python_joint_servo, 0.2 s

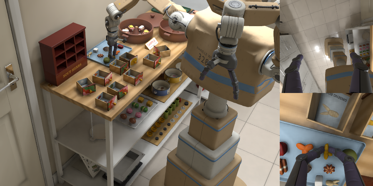R joints 25 109 -73 85 -44 20 53, 118 -694 18, 0 0 -100, 90 44 0, 6, tips 0 -12 145, 0 11 145. L joints 163 -2 -146 78 -66 81 -123, 364 186 418, 0 0 -100, 0 -100 0, 126, tips 0 75 146, 0 -74 147. Torso joints 547. Base. Camera 1266 682 1158, -56 -55 -62, -72 69 4
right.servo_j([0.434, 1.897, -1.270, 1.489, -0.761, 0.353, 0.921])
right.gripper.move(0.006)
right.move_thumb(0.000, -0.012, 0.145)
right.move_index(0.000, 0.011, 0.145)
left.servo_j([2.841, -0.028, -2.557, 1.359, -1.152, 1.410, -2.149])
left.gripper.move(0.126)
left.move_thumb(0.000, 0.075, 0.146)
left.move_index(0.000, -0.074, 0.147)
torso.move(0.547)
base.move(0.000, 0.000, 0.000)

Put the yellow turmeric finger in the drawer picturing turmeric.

right.servo_j([0.435, 1.902, -1.267, 1.491, -0.764, 0.356, 0.920])
right.gripper.move(0.000)
right.move_thumb(0.000, -0.001, 0.140)
right.move_index(0.000, -0.006, 0.138)
